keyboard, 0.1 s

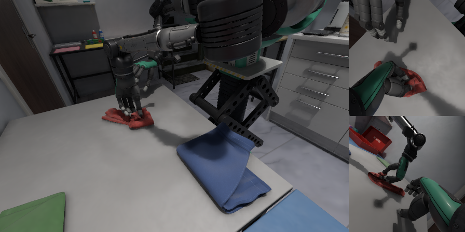R -160 275 633, -32 82 -48, -45 -58 -68, 49, tips 15 15 124, 21 79 126, 4 79 125, -13 79 122, -27 81 109. L -140 307 474, 29 81 -51, 40 -59 -70, 0, tips 14 -36 125, 21 -50 126, 3 -51 126, -13 -47 122, -28 -49 109. Base. Camera 487, -3 57 82, 100 5 0

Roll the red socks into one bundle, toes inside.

R> a1 w1 x1 L> w1
